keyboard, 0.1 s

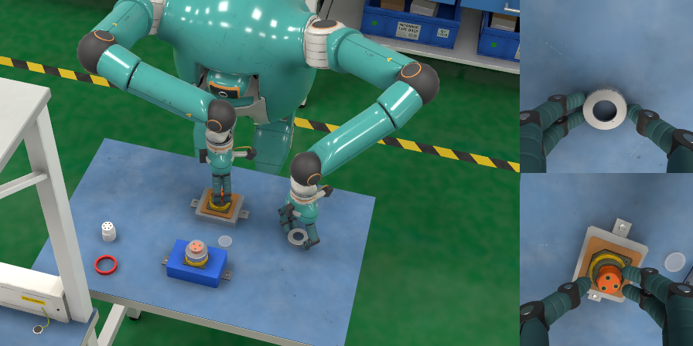R -42 1391 1205, 0 100 -3, 14 -3 -99, 34, tips 0 -26 145, 12 25 146, -12 25 146. L 146 1444 1114, 0 100 1, 54 0 -84, 45, tips 0 31 145, 12 -31 147, -12 -31 146. Base. Camera 2263, 3 74 67, 100 -4 0

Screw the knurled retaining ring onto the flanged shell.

R> z3 index 0 0 1 middle 0 1 1 L> x19 thumb 0 -4 -2 index 0 4 -2 middle 0 4 -2
